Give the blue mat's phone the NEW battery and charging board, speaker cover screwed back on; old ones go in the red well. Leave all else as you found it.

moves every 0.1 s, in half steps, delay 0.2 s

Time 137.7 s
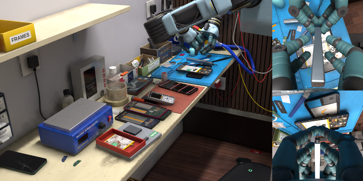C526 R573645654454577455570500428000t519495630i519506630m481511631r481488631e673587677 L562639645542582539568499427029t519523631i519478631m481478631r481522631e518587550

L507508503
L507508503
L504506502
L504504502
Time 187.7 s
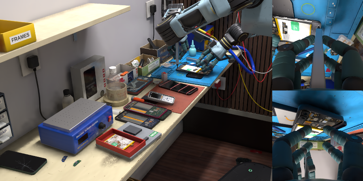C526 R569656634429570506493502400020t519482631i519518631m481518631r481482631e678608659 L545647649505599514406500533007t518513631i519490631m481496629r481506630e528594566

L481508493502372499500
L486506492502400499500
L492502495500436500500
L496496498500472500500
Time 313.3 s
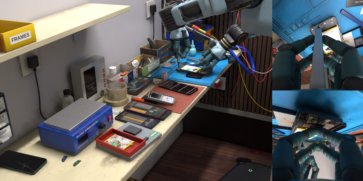C526 R569657634429570505493500400000t517492627i519502626m481505628r481494628e678608659 L546646645504599486592502539007t519513631i519490631m481495630r481506630e532583578

L481500507500654500500e490486499
L481500511500652500500
L488500514498652501500
L490500518498652501500
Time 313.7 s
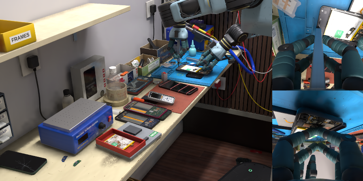C526 R569657634429570505493500400000t517492627i519502626m481505628r481494628e678608659 L542646645492599488588502453007t519513631i519490631m481495630r481506630e530580579

L494500518500644500500
L497504514500604500500
L500508507500558500500
L499514503
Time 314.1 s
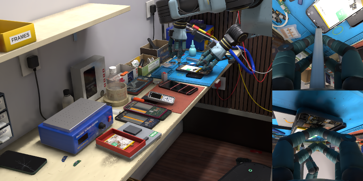C526 R569657634429570505493500400000t517492627i519502626m481505628r481494628e678608659 L540646649485599498522502402007t519513631i519490631m481495630r481506630e528577577

L500516500
L499514498
hold
hold
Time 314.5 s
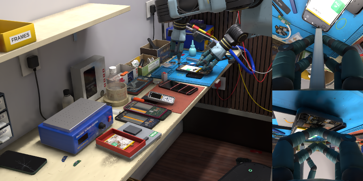C526 R569657634429570505493500400000t517492627i519502626m481505628r481494628e678608659 L540647650485599502496502400007t519513631i519490631m481495630r481506630e527577577

L498512497500476500500
L498512492500448500500
L499512487500410500500
L502512485498380501500
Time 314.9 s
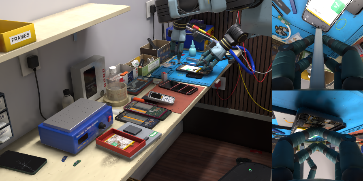C526 R569657634429570505493500400000t517492628i519502626m481505628r481494628e678608659 L540647650485599502498502400007t518513631i519490631m481495630r481506630e527577577

L506512482498360501500e522524513
L510512485498352501500e523528512
L513512487498350501500
L515512491498350501500
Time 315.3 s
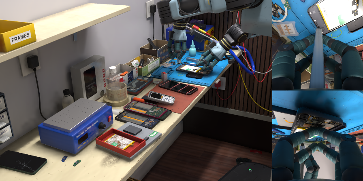C526 R569657634429570505493501400000t517492628i519502626m481505628r481494628e678608659 L540647647487599494554502416007t518513631i519490631m481495630r481506630e529579578

L519512493498350501500
L520512497498350501500
L520512502498350501500
L518512506498350501500
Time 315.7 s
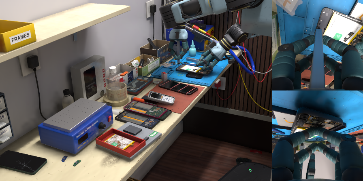C526 R569657634429570505493501400000t517492628i519502626m481505628r481494628e678608659 L543647645497599486599501484007t518513631i519490631m481495630r481506630e532582579

L515512510497350499500
L511512514497350499500e506532482
L509512515499350498500
L505512516499350498500
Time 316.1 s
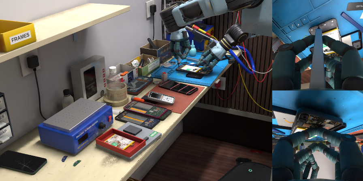C526 R569657634428570505493501400000t517492628i519502626m481505628r481494628e678608659 L547647645508599488577502563007t518513631i519490631m481495630r481506630e533585578

L501512518499350498500
L497512518499350498500
L493512519499350498500
L489512516499350498500t501485493i499525486
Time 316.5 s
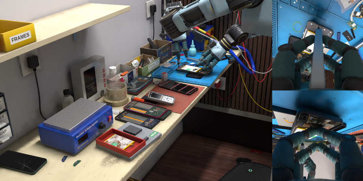C526 R569657634428570505493500400000t517492628i519502626m481505628r481494628e678608659 L549647648515599498504501600007t518513631i519490631m481495630r481506630e532590574

L486512516499350498500i499525486
L482512513499350498500i499525486e515534482
L479512508501350497500i499525486
L477510505502350499500i499525486
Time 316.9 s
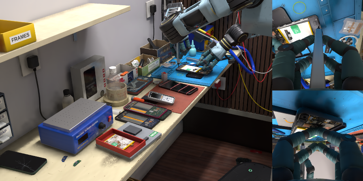C526 R569657634428570505493500400000t517492628i519502626m481505628r481494628e678608659 L548647652511599510428501569007t519513631i519490631m481495630r481506630e532594571

L477510500500350500500i499525486
L477512497500354500500i499525486
L482512494500372500500i499525486
L486510492500398500500i499525486
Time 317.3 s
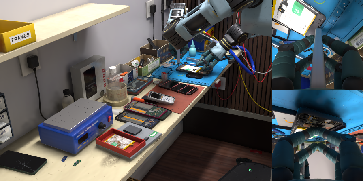C526 R569657634429570505493500400000t517492628i519502626m481505628r481494628e678608659 L545647654500599515400502492007t519513631i519490631m481495630r481506630e535598569

L491504494500436500500i499525486
L495498496500472500500i499525486
L500494500500512500500i499525486
L504492502500548500500
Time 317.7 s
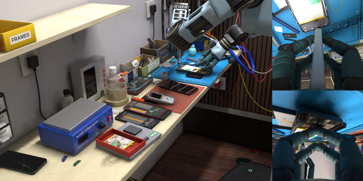C526 R569657634429570505493500400000t517492628i519502626m481505628r481494628e678608659 L542647653492599513423502436007t519513631i519490631m481495630r481506630e538601570

L510492505500588500500
L515496502502620499500
L519500500502642499500
L518500499502650499500
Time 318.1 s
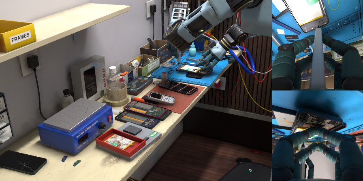C526 R569657634429570505493500400000t517492627i519502626m481505628r481494628e678608659 L543646654494599514412502452007t519513631i519490631m481495630r481506630e537600570

L517500494500652500500
L515498491500652500500e491476512
L515498486500654500500e495478515
L513498483502654499500
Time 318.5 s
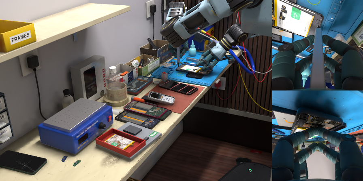C526 R569657634429570505493500400000t517492627i519502626m481505628r481494628e678608659 L546646653507599514405502532007t519513631i519490631m481495630r481506630e533595570

L509500480500654500500
L504502479500654500500
L499500479500654500500
L495500480500652500500
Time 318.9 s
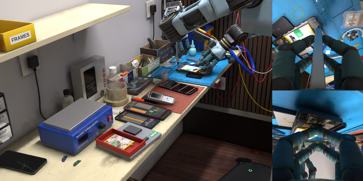C526 R569657634429570505493500400000t517492627i519502626m481505628r481494628e678608659 L549646650515599504464502593007t519513631i519490631m481495630r481506630e532591572

L491498482500652500500
L487500482500652500500
L483500487500654500500
L479500489500654500500
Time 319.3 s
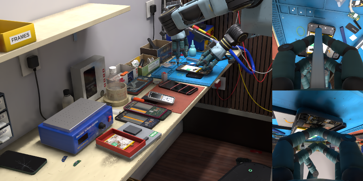C526 R569657634429570505493500400000t517492627i519502626m481505628r481494628e678608659 L548646646512599491549502587007t519513631i519490631m481495630r481506630e532587576

L480500494498654501500e499482510
L480500498498652501500e496484505
L480498503498652501500e494484501
L481498507500652500500
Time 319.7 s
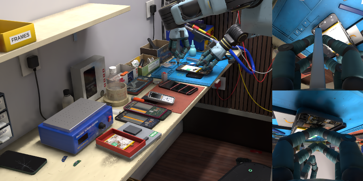C526 R569657634429570505493500400000t517492627i519502626m481505628r481494628e678608659 L544646644501599485598502518007t519513631i519490631m481495630r481506630e532582578

L481498511500654500500
L486500516499654498500
L490500518498654501500
L493500519500644500500
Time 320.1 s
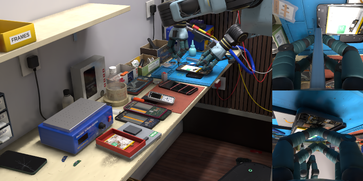C526 R569657634429570505493500400000t517492627i519502626m481505628r481494628e678608659 L541645646489599490577502436007t519513631i519490631m481495630r481506630e530580578

L497504514500604500500
L498508508
L501514502
L501516502
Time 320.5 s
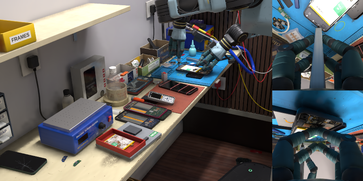C526 R569657634429570505493500400000t517492627i519502626m481505628r481494628e678608659 L540646649484599501506502400007t519513631i519490631m481495630r481506630e527576577

L502514499500502500500
hold
hold
hold
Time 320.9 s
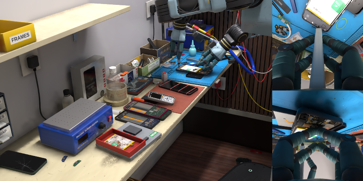C526 R569657634429570505493500400000t517492628i519502626m481505628r481494628e678608659 L540647650485599503497502400007t519513631i519490631m481495630r481506630e527577577

L500512496500474500500
L500512493500448500500
L501512490498410501500
L503512486497380499500e522524513
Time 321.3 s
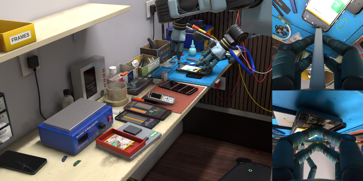C526 R569657634429570505493500400000t517492628i519502626m481505628r481494628e678608659 L540647650485599503499502400007t519513631i519490631m481495630r481506630e527577577

L507512484497362499500
L510512482500354500500
L515512486498350501500
L517512490498350501500
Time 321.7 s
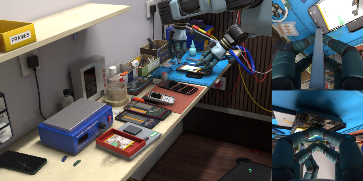C526 R569657634429570505493501400000t517492628i519502626m481505628r481494628e678608659 L540647647487599493554501416007t519513631i519490631m481495630r481506630e530579578

L519512493498350501500
L520512497498350501500
L520512502498350501500
L519512505498350501500e507532489
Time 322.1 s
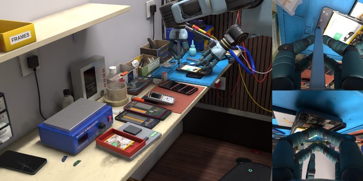C526 R569657634429570505493501400000t517492628i519502626m481505628r481494628e678608659 L543647645497599485599501484007t519513631i519490631m481495630r481506630e532582579

L515512510497350499500
Rt502509497r500515491 L512512512499350498500
Rr500516491 L509512515499350498500
Rt502497504i500509506m500505503r500496503 L506512517499350498500
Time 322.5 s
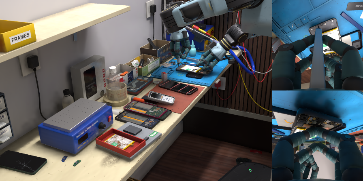C526 R569658634429570505493500400000t517492627i519501625m481504628r481495628e678608659 L547647645508599488577501564007t519513630i519490631m481496629r481505630e533586578

Rt502496502i500507504m500501501r500499501 L501512518499350498500
Rt502502499i500497500m500491496r500509496 L495512519498350497500
Rt502509496i500487495m500481490r500519490 L491514520498350497500e507532477
Rt502511496i500485494m500480489r500520489 L488514519498350497500e511534479
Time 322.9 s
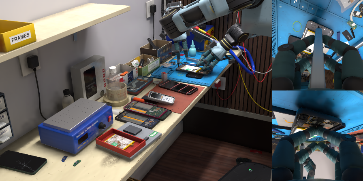C526 R569657634429570505493500400000t517492629i519503627m481507630r481492630e679608659 L549647648515599499504501600007t519513630i519490631m481496630r481506630e532590574

Ri500486493 L486514516499350498500
Rt502511495i500486493 L481512511499350498500
Rt502510495 L477512509499350498500
Rm500482490 L476512503501350497500
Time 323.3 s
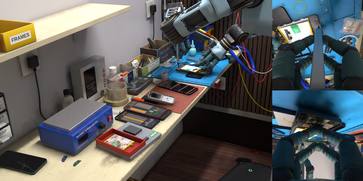C526 R569657634429570505493500400000t517492629i519502627m481505629r481494629e678608659 L549647652511599510428501569007t519513631i519490631m481496630r481506630e533594571

Ri500487494 L477512500502350499500
Ri500486493 L476512496500354500500
Rm500482489 L480512494500372500500
L484512493500400500500
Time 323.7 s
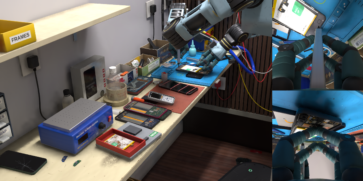C526 R569657634429570505493500400000t517492628i519502626m481505629r481494629e678608659 L545647654500599516400502492007t519513630i519490631m481496630r481506630e535598569

Rr500519489 L489506493500436500500e517516501
L494500494500472500500
L500496500500512500500
L504494502500548500500
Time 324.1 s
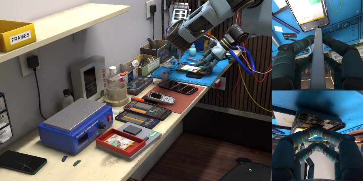C526 R569657634429570505493500400000t517492628i519502626m481505629r481494629e678608659 L542647653492599513423502436007t519513630i519490631m481496630r481506630e538601570

L509494506500588500500
L513496506500620500500
L518498503500642500500
L521498499500650500500t499485494i501525486
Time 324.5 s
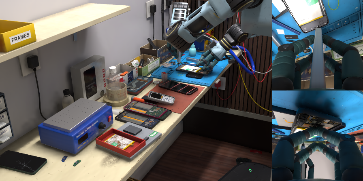C526 R569657634429570505493500400000t517492628i519502626m481505629r481494629e678608659 L543646653494599514412502452007t519513631i519490631m481496630r481506630e537600569

L520500495500652500500i501525486
L517500490500652500500i501525486
L515500486499654498500i501525486
L513500483499654498500i501525486e497476518
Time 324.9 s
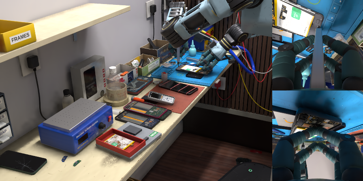C526 R569657634429570505493500400000t517492628i519502626m481505629r481494629e678608659 L547646653506599514405501532007t519513631i519490631m481496630r481506630e533596570

L508498483499654498500i501525486e502476522
L502500480502654499500i501525486e502476522
L498500478502654499500i501525486e502476522
L495498480500654500500i501525486
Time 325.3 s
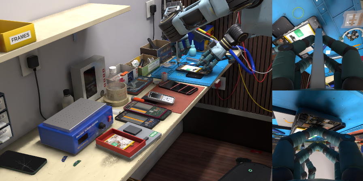C526 R569657634429570505493500400000t517492628i519502626m481505629r481494629e678608659 L549646650515599504464502593007t518513631i519490631m481496630r481506630e532591573

L490498480500652500500i501525486
L485500483500652500500
L483500487500652500500
L480500491500654500500
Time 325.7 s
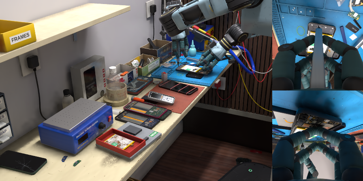C526 R569657634429570505493500400000t517492628i519502626m481505629r481494629e678608659 L548645646512599491549502587007t518513631i519490631m481496630r481506630e532587576

L478500495500654500500
L477500500500654500500
L476502503500652500500
L479500508498652501500
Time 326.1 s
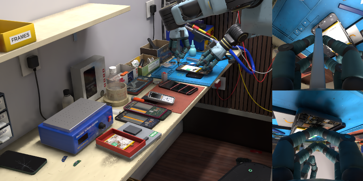C526 R569657634429570505493500400000t517492628i519502626m481505629r481494629e678608659 L545645645501599485598502518007t518513631i519490631m481496630r481506630e532583579

L482500513500652500500e487486494
L487498517498654501500
L490500518500652500500
L494500518500644500500
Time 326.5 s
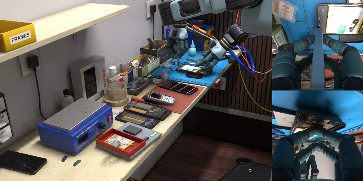C526 R569657634429570505493500400000t517492628i519502626m481505629r481494629e678608659 L541646646489599490576502436007t518513631i519490631m481496630r481506630e530579579

L497504514500604500500
L498508508500558500500
L499514503
L500518500
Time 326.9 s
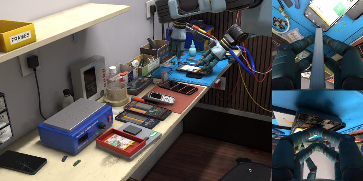C526 R569657634429570505493500400000t517492628i519502626m481505629r481494629e678608659 L540645650484599501506502400007t518513631i519490631m481496630r481506630e527577577

hold
hold
hold
L499512498498476501500
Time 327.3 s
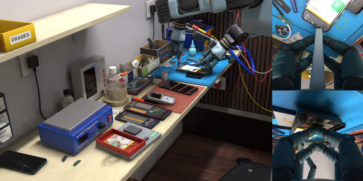C526 R569657634429570505493500400000t517492628i519502626m481505629r481494629e678608659 L540647650485599503496502400007t518513631i519490631m481496630r481506630e527577577

L501512495498448501500
L501512490498410501500
L502512485500380500500
L506512482500362500500
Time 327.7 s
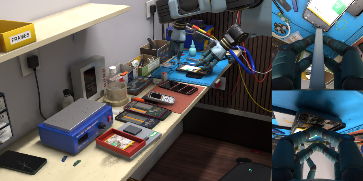C526 R569657634429570505493501400000t517493628i519501626m481504629r481495629e678608659 L540647650485599501507502400007t518513631i519490631m481496629r481505630e528577577

Rt501498503i500509505m500505502r500495502 L510512485498354501500e522528505
Rt501499501i500502502m500497499r500503499 L513512487498350501500
Rt502505498i500493497m500487494r500512494 L515512491498350501500
Rt502510495i500485492m500479488r500521488 L516512492498350501500
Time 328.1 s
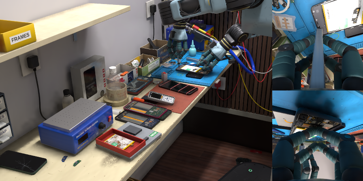C526 R569657633429570505493500400000t517492628i519502626m481506629r481494629e678608659 L541647647488599491570502429007t518513631i519490631m481496630r481506630e530580579

Ri500485493 L518512496498350501500
Rm500481489 L519512500498350501500
Rr500519489 L516512504497350499500
L514512508497350499500
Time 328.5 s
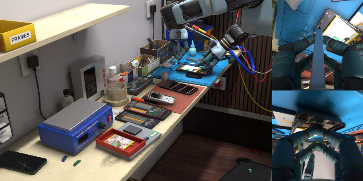C526 R569657634429570505493500400000t517492628i519502626m481505629r481495629e678608659 L544647645500599485600501505007t518513631i519490631m481496630r481506630e533583579

L512512512497350499500
L509512515497350499500e501532478
L505514516499350498500e502536476
L501514518499350498500
